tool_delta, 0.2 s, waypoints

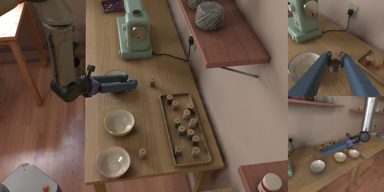R -72 985 950, 52 58 63, 78 -1 -63, 31. Camera 1129, 1 75 66, 100 -1 0

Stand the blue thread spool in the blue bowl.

R508450508501500500494
